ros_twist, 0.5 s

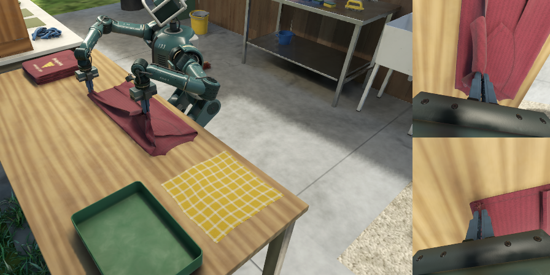R 517 -65 50, 1 -1 -100, -97 -23 -1, 4. L 336 404 142, 0 0 -100, -97 -23 0, 4. Base. Camera 618 1587 926, -35 -70 -62, -90 44 0

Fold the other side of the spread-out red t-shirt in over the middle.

right_twist: {linear: {x: -0.018, y: -0.006, z: -0.015}, angular: {x: 0.00, y: 0.00, z: 0.00}}
right_gripper: {position: 0.006}
left_twist: {linear: {x: -0.078, y: -0.020, z: -0.075}, angular: {x: 0.00, y: 0.00, z: 0.00}}
left_gripper: {position: 0.006}
cmd_vel: {linear: {x: 0.000, y: 0.000}, angular: {z: 0.000}}
